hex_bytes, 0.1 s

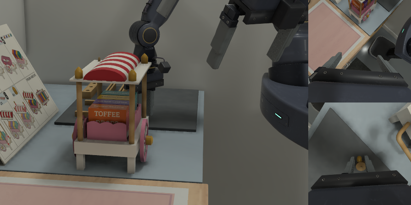R -20 407 1319, 1 100 -1, -71 0 -70, 30. L 141 129 718, -25 89 39, 85 0 53, 110. Base. Camera 444, 1 28 96, 100 -2 0

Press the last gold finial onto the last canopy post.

7FE7FE824800800800BA6800800800800800800000800800800
